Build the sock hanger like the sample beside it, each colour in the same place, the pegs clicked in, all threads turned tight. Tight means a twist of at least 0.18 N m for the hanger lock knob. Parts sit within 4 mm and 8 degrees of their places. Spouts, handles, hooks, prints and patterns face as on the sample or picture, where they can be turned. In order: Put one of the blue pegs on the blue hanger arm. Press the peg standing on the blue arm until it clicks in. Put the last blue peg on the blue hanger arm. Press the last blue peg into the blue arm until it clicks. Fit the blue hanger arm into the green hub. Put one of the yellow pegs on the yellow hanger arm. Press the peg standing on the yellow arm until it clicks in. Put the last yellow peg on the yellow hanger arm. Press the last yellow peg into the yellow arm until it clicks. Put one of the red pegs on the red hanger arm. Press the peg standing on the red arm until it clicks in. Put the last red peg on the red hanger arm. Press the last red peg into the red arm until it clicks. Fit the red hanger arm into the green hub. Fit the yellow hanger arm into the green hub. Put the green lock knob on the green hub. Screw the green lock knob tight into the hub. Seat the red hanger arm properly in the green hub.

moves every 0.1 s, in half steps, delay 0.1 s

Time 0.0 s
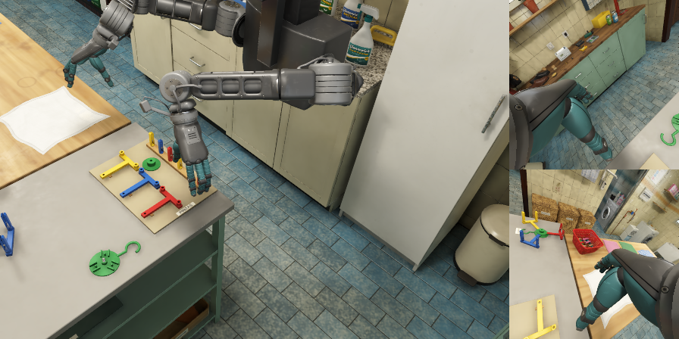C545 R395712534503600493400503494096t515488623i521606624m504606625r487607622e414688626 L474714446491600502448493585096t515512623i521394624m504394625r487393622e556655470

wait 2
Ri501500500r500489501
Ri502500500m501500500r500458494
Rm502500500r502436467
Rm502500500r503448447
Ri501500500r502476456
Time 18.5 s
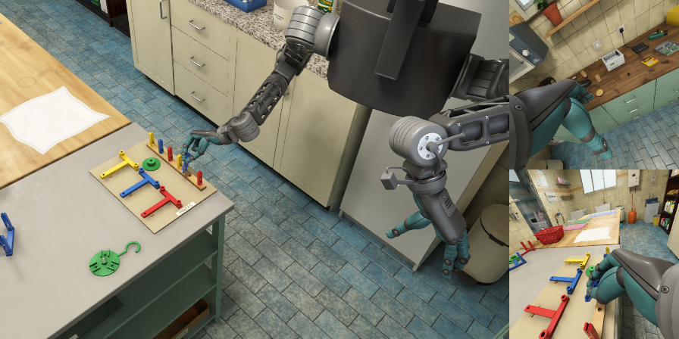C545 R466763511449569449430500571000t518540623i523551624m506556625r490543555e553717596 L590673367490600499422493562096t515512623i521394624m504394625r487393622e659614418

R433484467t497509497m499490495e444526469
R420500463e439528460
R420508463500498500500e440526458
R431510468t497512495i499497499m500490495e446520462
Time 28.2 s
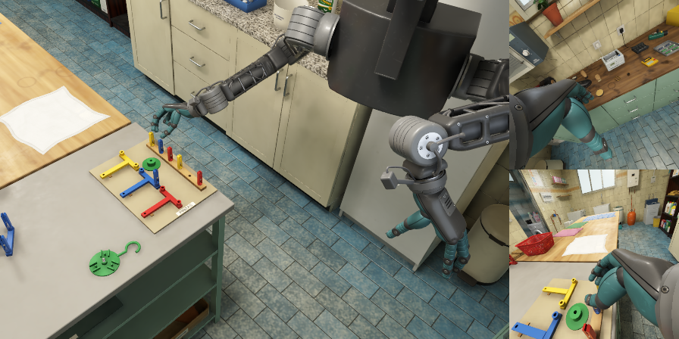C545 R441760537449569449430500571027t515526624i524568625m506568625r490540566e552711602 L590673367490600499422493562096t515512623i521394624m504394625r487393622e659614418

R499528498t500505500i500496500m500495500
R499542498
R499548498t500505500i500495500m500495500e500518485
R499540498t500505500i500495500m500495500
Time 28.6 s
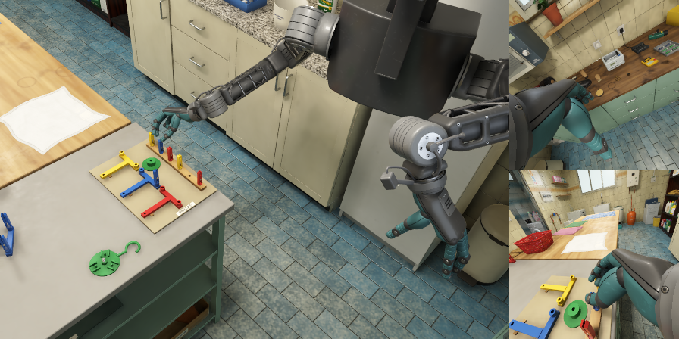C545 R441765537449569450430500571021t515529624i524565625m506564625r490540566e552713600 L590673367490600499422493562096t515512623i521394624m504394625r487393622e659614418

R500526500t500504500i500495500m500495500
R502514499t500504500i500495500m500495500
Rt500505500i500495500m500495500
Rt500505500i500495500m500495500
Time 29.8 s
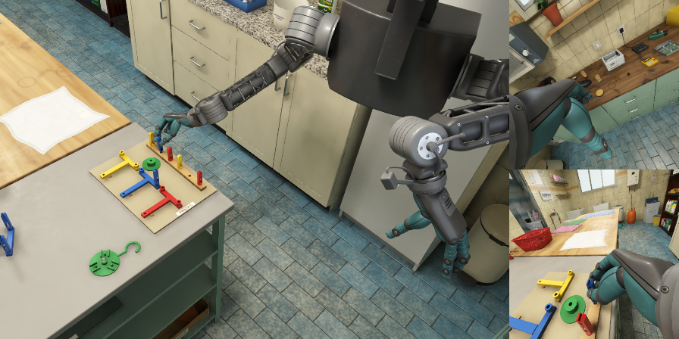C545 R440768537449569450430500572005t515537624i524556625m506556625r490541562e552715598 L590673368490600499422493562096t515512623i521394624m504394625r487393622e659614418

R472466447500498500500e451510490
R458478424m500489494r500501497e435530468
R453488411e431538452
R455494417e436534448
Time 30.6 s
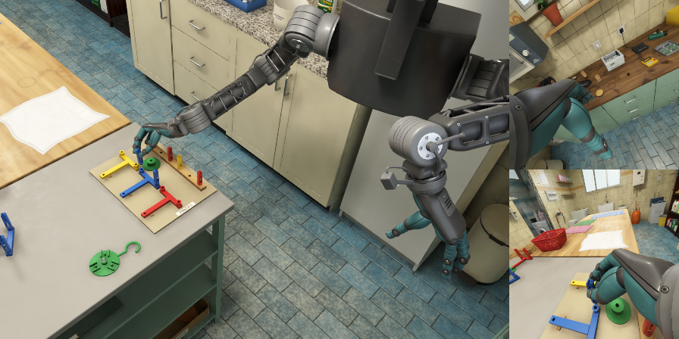C545 R428763514449570449429500570005t515536624i524556625m505555625r490542557e533723587 L590673367490600499422493562096t515512623i521394624m504394625r487393622e659614418

hold
hold
hold
R506506498503500512500
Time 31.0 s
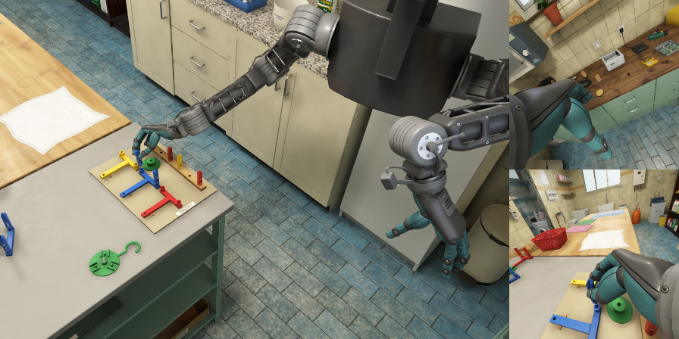C545 R428763513450570449429500570005t515536624i524556625m505555625r490542556e533723586 L590673367490600499422493562096t515512623i521394624m504394625r487393622e659614418

R511510495507502523500
R513514495507502517500
R506514498
R498514501
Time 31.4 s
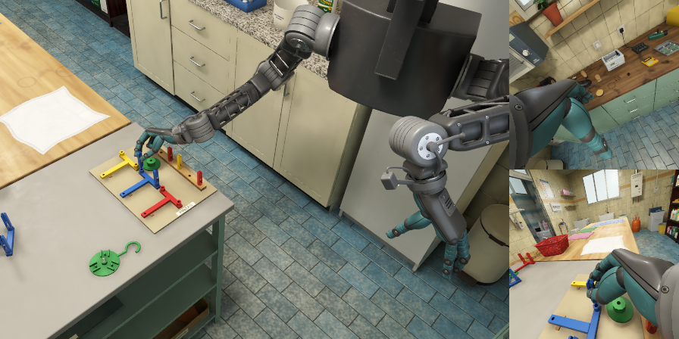C545 R429765513442566452430490571005t515536624i524556625m505555625r490542556e537726584 L590673367490600499422493562096t515512623i521394624m504394625r487393622e659614418

R500520500
R502516499
hold
R505512502
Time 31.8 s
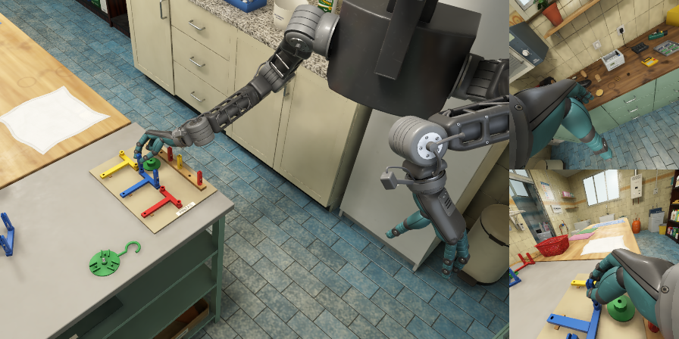C545 R429767513441565452430489571005t516536624i524556625m505555625r490542556e538727583 L590673367490600499422493562096t515512623i521394624m504394625r487393622e659614418

Rt501522491i497488495m500490495r499501499
R504510500
R504504500500500500500e498496505
R504496500498500501500
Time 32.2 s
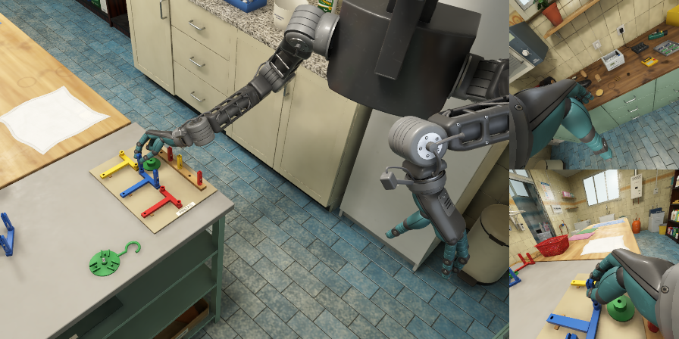C545 R429767513441565452430489571005t516537624i523556625m506555625r489543555e538727583 L590673367490600499422493562096t515512623i521394624m504394625r487393622e659614418

R503490501497500503500
R500486500
R500490500
hold
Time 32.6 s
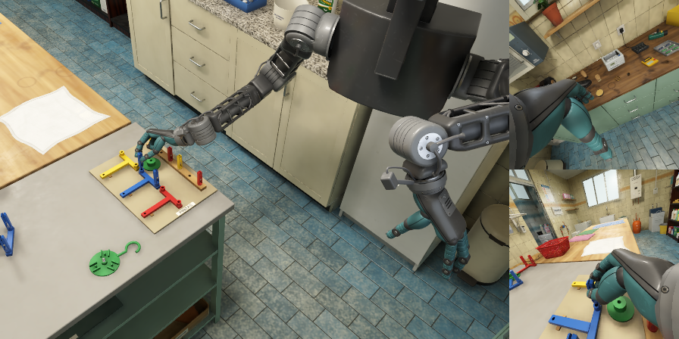C545 R429765513440563451430489571005t515536624i523556625m506556625r489543555e538726584 L590673367490600499422493562096t515512623i521394624m504394625r487393622e659614418

R500498500498498501500
hold
R500500500500500500500
hold
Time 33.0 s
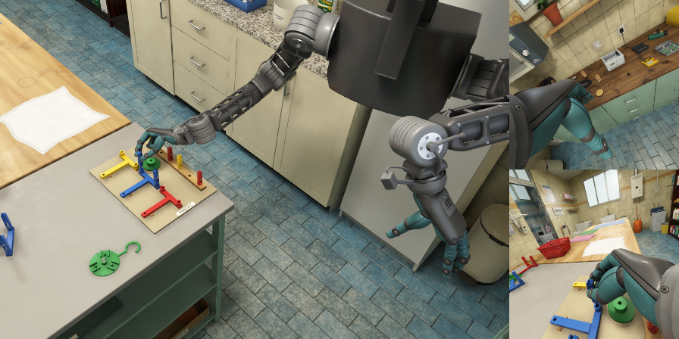C545 R429764513440563450430490570005t515536624i523556625m506556625r489543555e538726584 L590673367490600499422493562096t515512623i521394624m504394625r487393622e659614418

hold
R497506499501500497500
R497510497502500495500
R498516496500498496500
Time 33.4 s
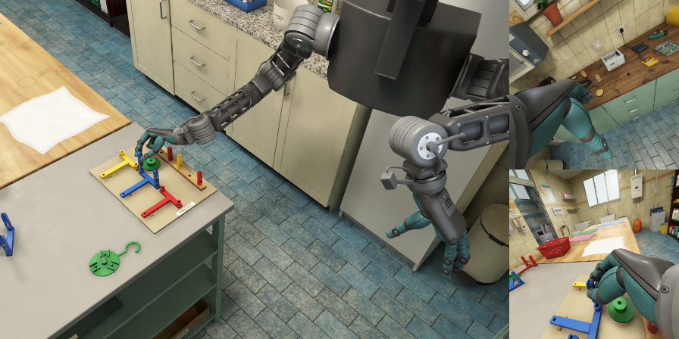C545 R429765513441564450430490571005t515536624i523556625m506556625r489543555e538726584 L590673368490600499422493562096t515512623i521394624m504394625r487393622e659614418

R500520500
R503516501
hold
hold
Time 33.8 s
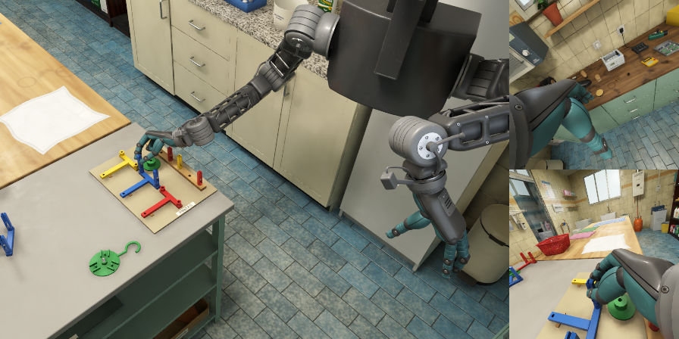C545 R429767512442564450429491570005t515537624i523556625m506556625r489543555e538726583 L590673367490600499422493562096t515512623i521394624m504394625r487393622e659614418

hold
R500504500t500511497i499494498m500495498
R499500498t499500500i500499500m500499500
Rt500498500i500502500m500502500
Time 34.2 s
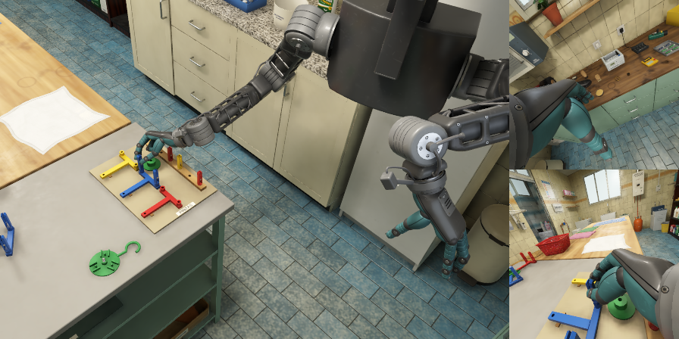C545 R429767512442565450429491570005t515536624i523557625m506556625r489543555e538726583 L590673368490600499422493562096t515512623i521394624m504394625r487393622e659614418

R497498499502502499500t500496500i500504500m500504500
R493486492506502500500t500491500i500511500m500512500r500499503e480498499
R486474482512500497500t500490500i500510500m500511500r500499505
R476472469518502497500t500494500i500507500
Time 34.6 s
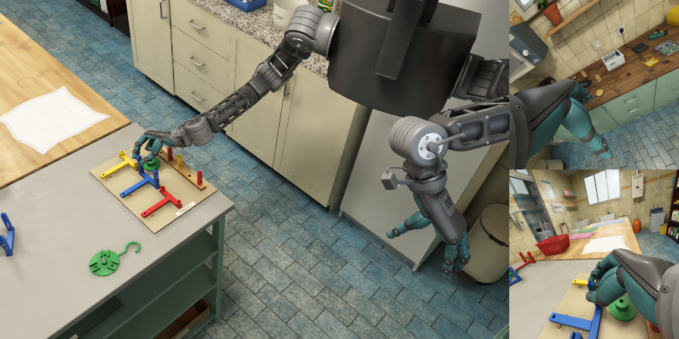C545 R428766511442567453430489570019t515529625i523564626m506563625r489543557e536726583 L590673367490600499422493562096t515512623i521394624m504394625r487393622e659614418

R474478457523502497500m500502500r501499505
R478488455520502496500r501499505
R481496464516502498500e461506462
R490504480r500499503e476502477
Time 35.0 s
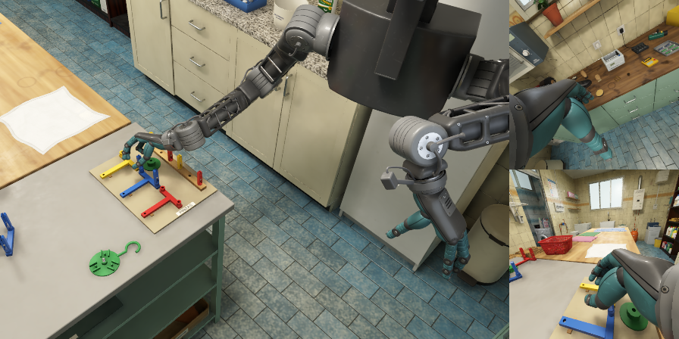C545 R423762503443574464430481569028t515525624i523568626m506568625r490541563e526728576 L590673367490600499422493562096t515512623i521394624m504394625r487393622e659614418

R498508494r500499502
R503514501
R505518502
R504518500
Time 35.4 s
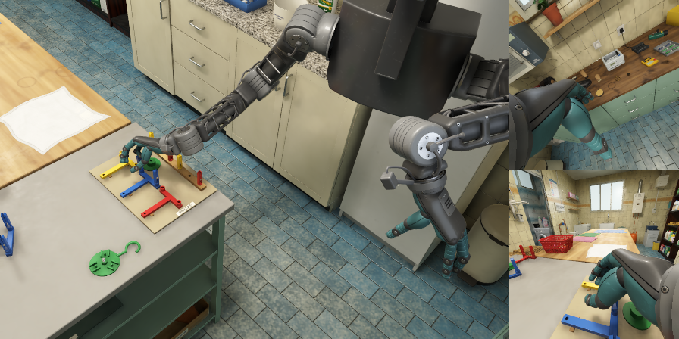C545 R422764502443575466431479569028t515525624i523568626m506568625r490540566e524729573 L590673368490600499422493562096t515512623i521394624m504394625r487393622e659614418

R509524501
R512530502r500500501
R512532502
R510528503
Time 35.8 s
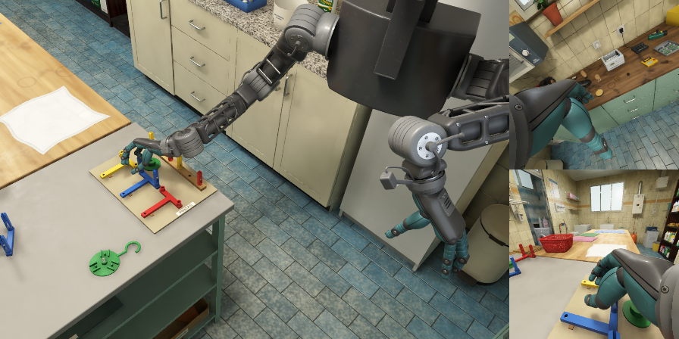C545 R423766502443575466431478568028t515525624i523568626m506568625r490540565e525729572 L590673367490600499422493562096t515512623i521394624m504394625r487393622e659614418

R509526501
Rr500499502
hold
R509522501
R504514500r501499503
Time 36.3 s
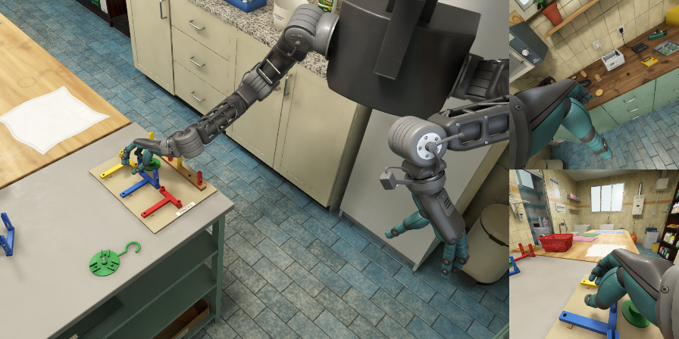C545 R423766502443576467430477568028t515525624i523568626m506568625r490540565e525729572 L590673368490600499422493562096t515512623i521394624m504394625r487393622e659614418

R498502501
R497496497e492498501
R496488495t500495500i500506500m500506500
R497476497t500494500m500507500
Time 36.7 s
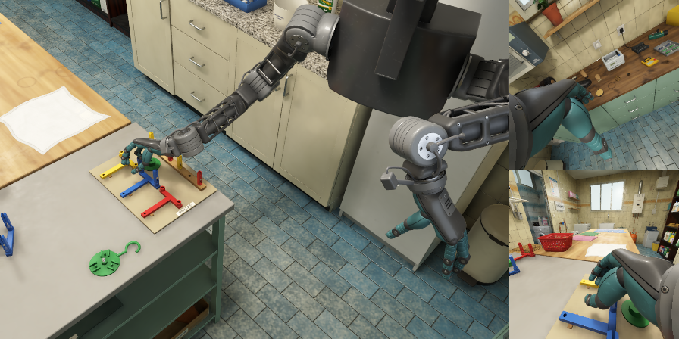C545 R423766502444576467430479568028t515525624i523568626m506568625r490539567e524729572 L590673367490600499422493562096t515512623i521394624m504394625r487393622e659615418

R499466498500500500500r500501499
R501464497503502492500m500502500
R500468494507504486500
R497480488511504478500e466494479
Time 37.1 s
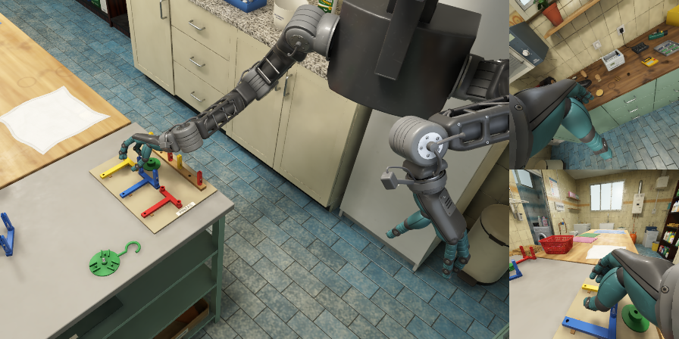C545 R423759501446578468430480569040t515520624i523574626m506574625r491540567e521729571 L590673368490600499422493562096t515512623i521394624m504394625r487393622e659614418

R498490486514504471500
R499496487517504467500
R501502487517504467500
R501504487517502467500
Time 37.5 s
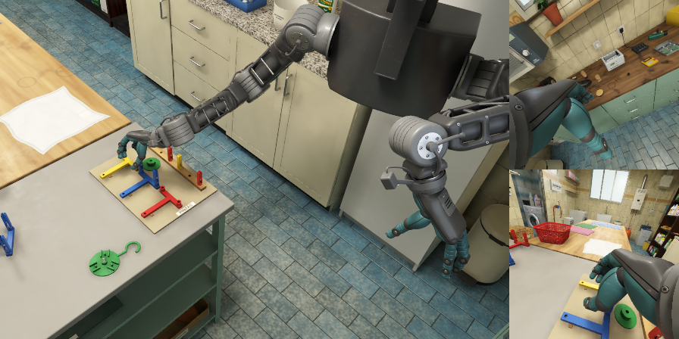C545 R423757499463590479429487569040t515519624i523574626m506574625r491540567e513728564 L590673367490600499422493562096t515512623i521394624m504394625r487393622e659614418

R498502486517502467500
R498502486520502468500
R500502485518500469500
R501502487516500470500e461482457
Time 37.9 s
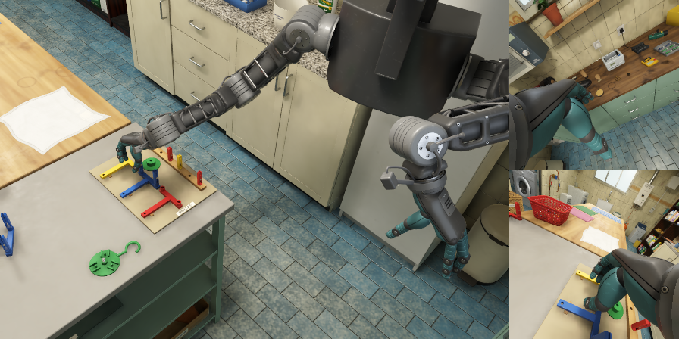C545 R423758497485598492428494569040t515519624i523574626m506574625r491540567e505726554 L590673367490600499422493562096t515512623i521394624m504394625r487393622e659614418

R500502489515500474500
R498500494508500484500
hold
hold
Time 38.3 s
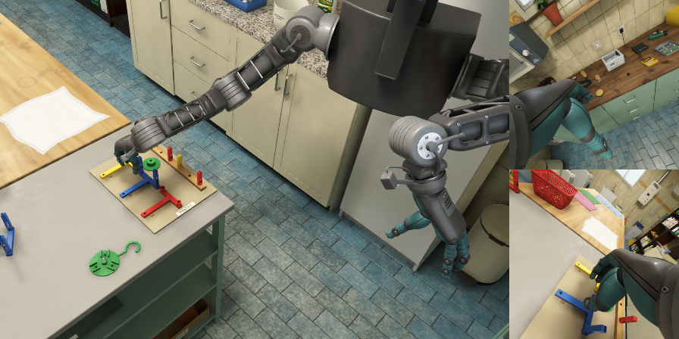C545 R424759495500600500427500569040t515519624i523574626m506574625r491540567e500723548 L590673367490600499422493562096t515512623i521394624m504394625r487393622e659614418

hold
R499518498
R500540496501500502500
R501558497
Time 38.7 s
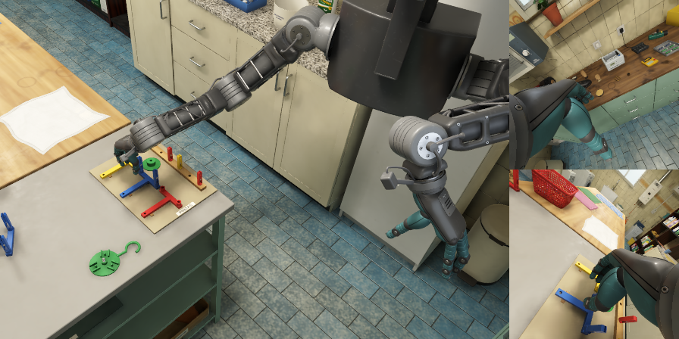C545 R424760495500600500427500569040t515519624i523574626m506574625r491540567e500723548 L590673367490600499422493562096t515512623i521394624m504394625r487393622e659614418

R501566497
R502570499
R500566500t500506500i500494500m500495500
R500550500
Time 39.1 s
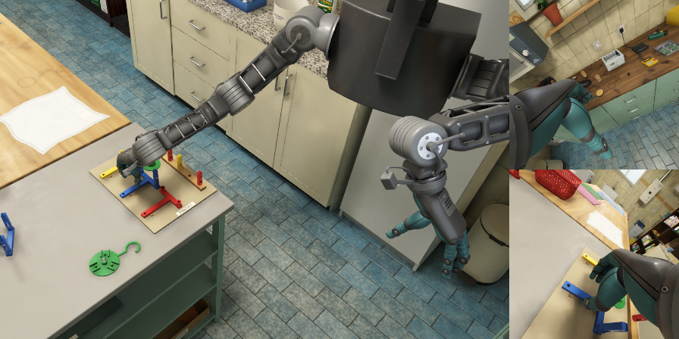C545 R424776495500600500427500569040t515520624i523574626m506574625r491540567e504726546 L590673367490600499422493562096t515512623i521394624m504394625r487393622e659614418

R500532500t500506500i500494500m500495500
R501516502t500505500i500494500m500495500
Rt500504500i500494500m500495500
Rt500504500i500494500m500495500
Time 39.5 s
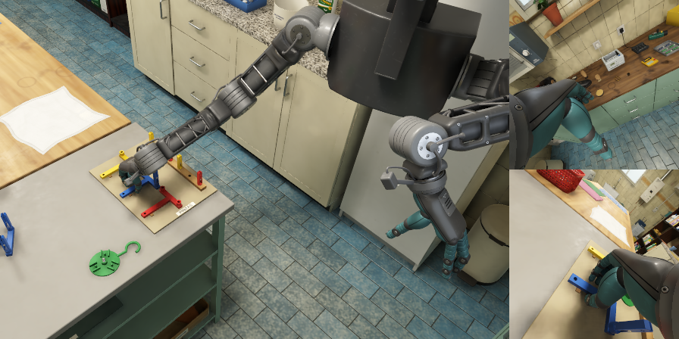C545 R424782495500600500427500569027t515526625i523567626m506568625r491540567e504727545 L590673367490600499422493562096t515512623i521394624m504394625r487393622e659614418

Rt500505500i500494500m500495500
Ri500494500m500495500
R500500500t500505500i500494500m500495500
Rt499500500i500498500m500495500
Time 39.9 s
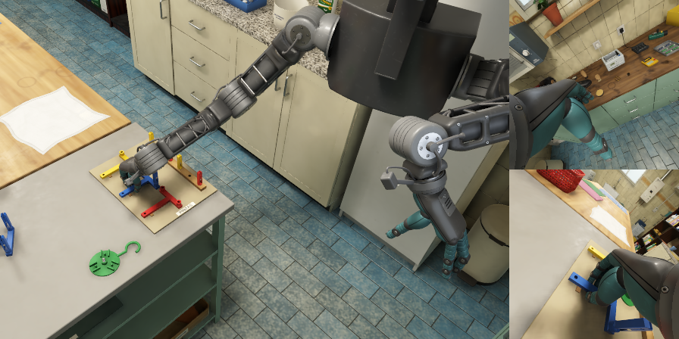C545 R424782495500600500427500569015t515531625i524560626m506562625r491540567e504727545 L590673367490600499422493562096t515512623i521394624m504394625r487393622e659614418

Ri500499499m500495500
Rt500504499i500496499m500499500
Rt501512497i499493498m500498498r499500498
R500498500500498500500t502518495i498491498m500495497r500500497
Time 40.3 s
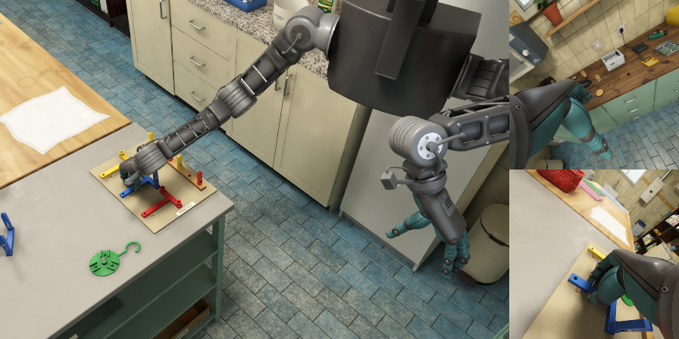C545 R424782495500600500427500569014t515530625i524558626m506558626r491540567e504727545 L590673367490600499422493562096t515512623i521394624m504394625r487393622e659614418

R499488498t502521493i498489496m499493496
R498478494500498500500m499492496r500500497
R494478474500488500500r500500497e486490497
R489482453500478500500t503519494m500491496
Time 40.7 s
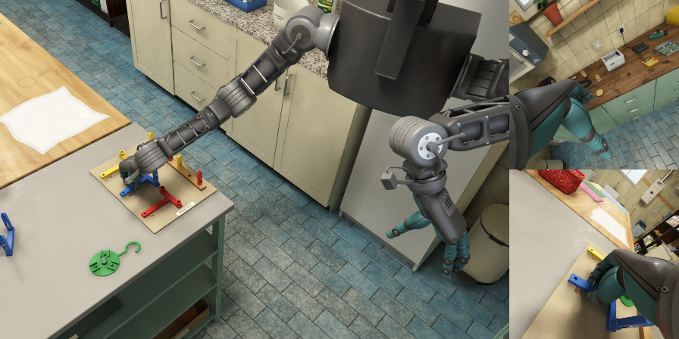C545 R424779494500600500427499568011t514532625i524557626m506559625r490540564e504727545 L590673368490600499422493562096t515512623i521394624m504394625r487393622e659614418

R486488439500470500500r500500497
R485494431499466498500
R484498429499464498500
R484496429498464501500r500501497
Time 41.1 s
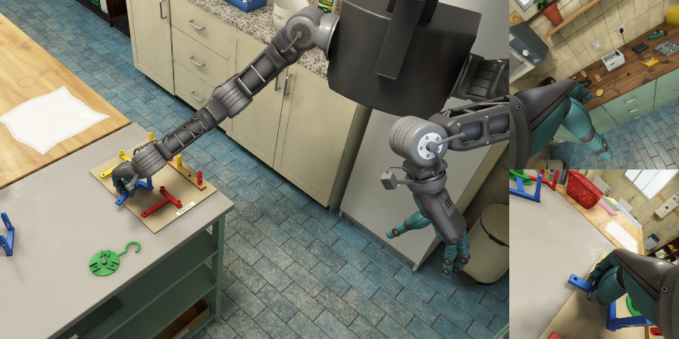C545 R421777482500600500414500552011t514532625i525557626m507559625r490540560e500724541 L590673367490600499422493562096t515512623i521394624m504394625r487393622e659614418

R486496428498464501500
R486498428500464500500
R484496429500464500500t504519493r500501499
R484496429498464501500
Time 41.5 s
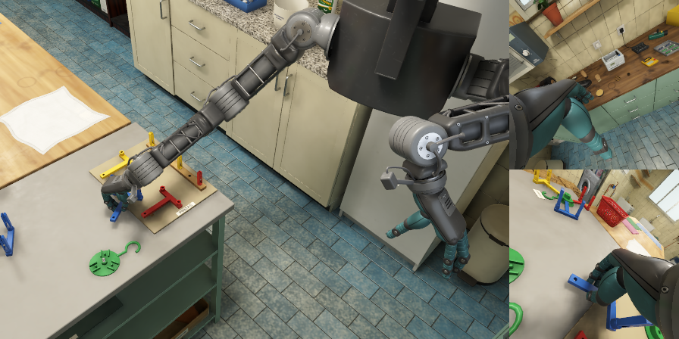C545 R418776467499600501404499527011t514532625i525557626m507559625r490541557e497722533 L590673368490600499422493562096t515512623i521394624m504394625r487393622e659614418

R486498428497464499500
R486498428499466498500t504519494r500501499
R487500432498466501500
R489506440498470501500
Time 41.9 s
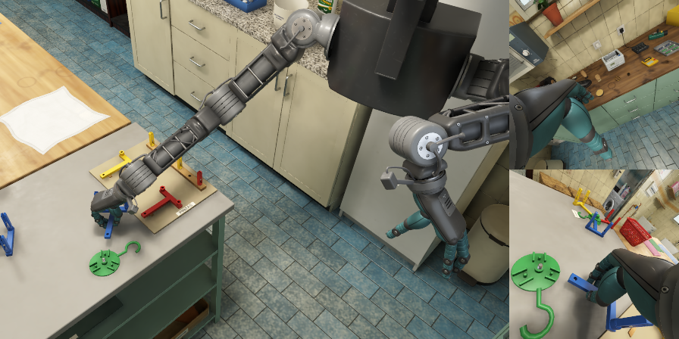C545 R415776451500600500400500501011t515532624i525557626m507559625r490542556e495718524 L590673368490600499422493562096t515512623i521394624m504394625r487393622e659614418

R493514462500480500500
R497516482500490500500
R500514496
hold
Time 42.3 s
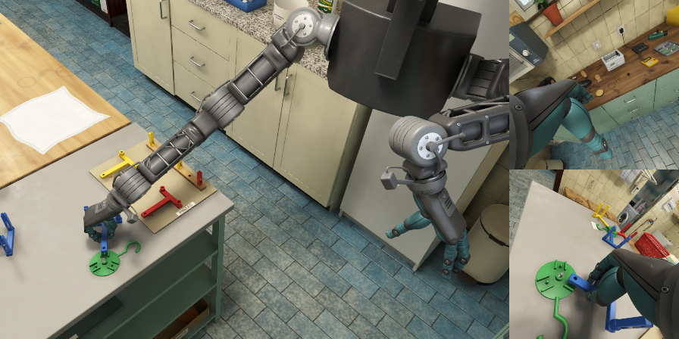C545 R413778442499600500401499485011t515532625i525557626m507558625r490543556e494715517 L590673367490600499422493562096t515512623i521394624m504394625r487393622e659614418

hold
hold
R500506500504508505500
R499510498506514509500
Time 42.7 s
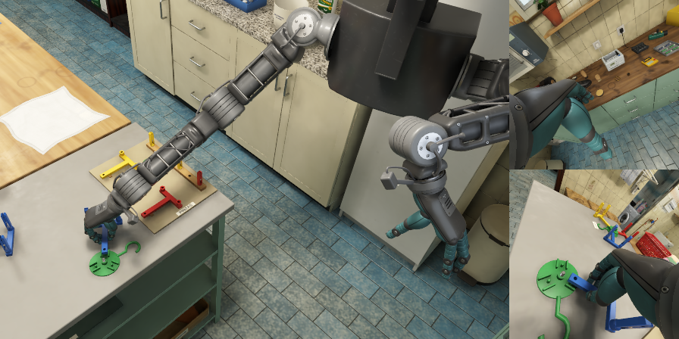C545 R413779442499600500401499485011t515532625i525557626m507558625r490543556e494715517 L590673367490600499422493562096t515512623i521394624m504394625r487393622e659614418

hold
R500502500
R499500503503500501500
hold
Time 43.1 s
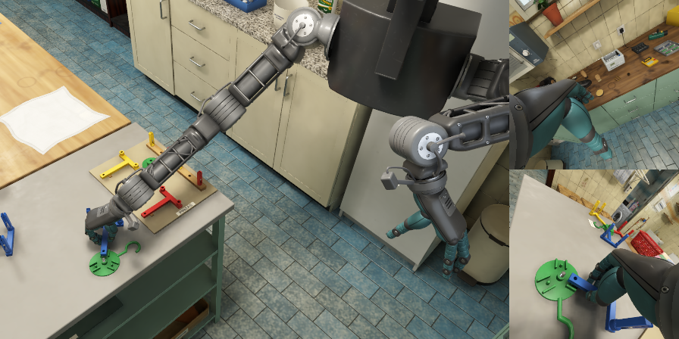C545 R413780442496600502400496491011t515532625i525557626m507558625r490543556e495714514 L590673367490600499422493562096t515512623i521394624m504394625r487393622e659614418

hold
R502504499
R504506498499502498500
hold
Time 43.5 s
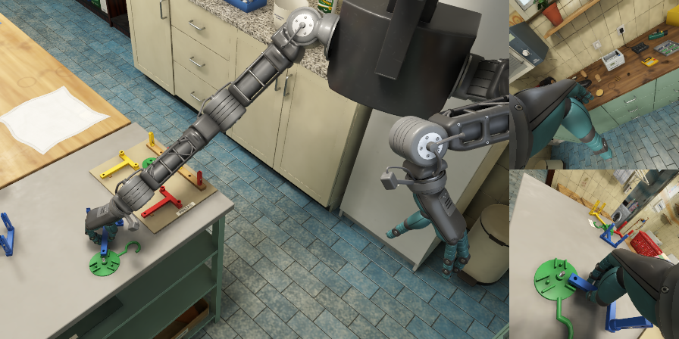C545 R413780442495600503401496491011t515532625i525557626m507558625r490543556e495714513 L590673368490600499422493562096t515512623i521394624m504394625r487393622e659614418

R500500500t505520494i497489496
hold
hold
R499500503502498499500
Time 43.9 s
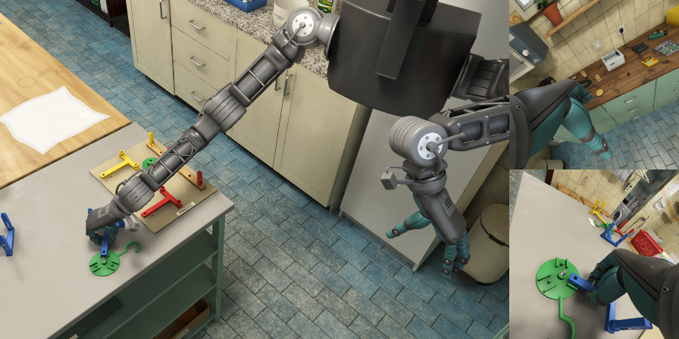C545 R413781442496600503400496492011t516532625i524557626m507558625r490543556e495714513 L590673368490600499422493562096t515512623i521394624m504394625r487393622e659614418

R497500503502496499500
hold
hold
hold
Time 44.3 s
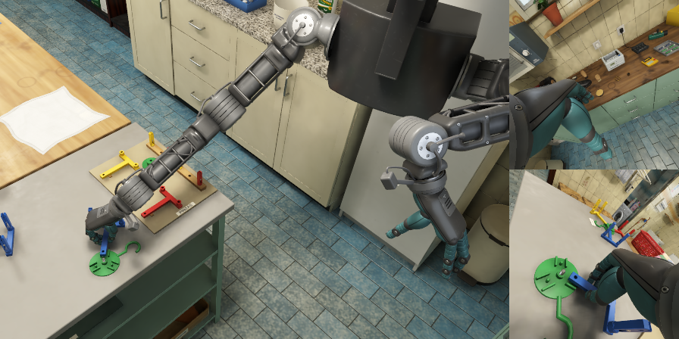C545 R413781443496600504401497490011t517532625i524557626m507558625r490543556e495714513 L590673368490600499422493562096t515512623i521394624m504394625r487393622e659614418

Rt502520494
R502500499500498500500
R502498499500492500500
R500498500499488498500
hold
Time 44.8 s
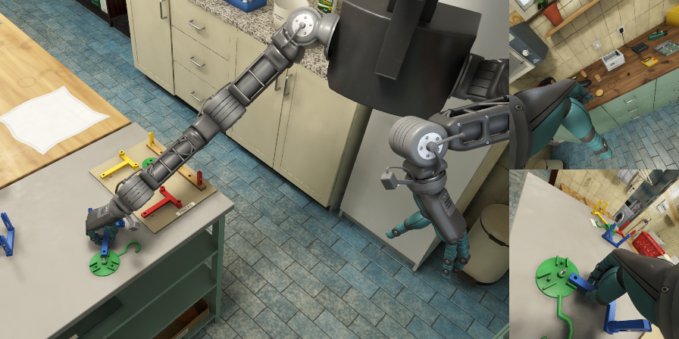C545 R413781442496600503401497488011t516532625i524557626m507558625r490543556e495715514 L590673367490600499422493562096t515512623i521394624m504394625r487393622e659614418

R500498500
R502498499500498500500
R500500500
hold
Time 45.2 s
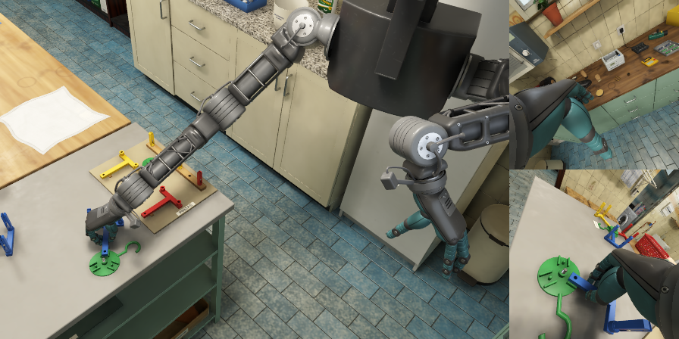C545 R413780442497600503401497484011t516532625i524557626m507558625r490543556e495715515 L590673367490600499422493562096t515512623i521394624m504394625r487393622e659614418

hold
R498500501499504498500
R496500502497506497500
hold
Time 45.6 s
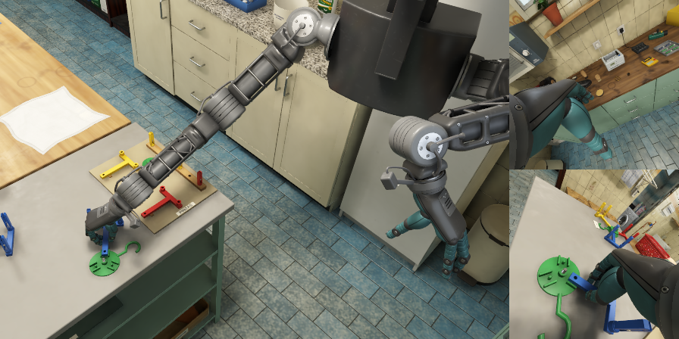C545 R413781442497600503401498484011t516532625i524557626m507558625r490543556e495715515 L590673368490600499422493562096t515512623i521394624m504394625r487393622e659614418

R500500500
hold
hold
R500500500502500499500
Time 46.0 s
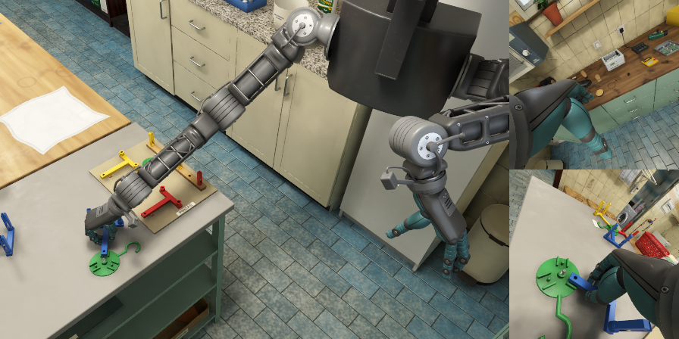C545 R413781442498600501401498486011t516532625i524557626m507558625r490543556e495714515 L590673367490600499422493562096t515512623i521394624m504394625r487393622e659614418

R502502499
R501506497
R500510500
R500512500
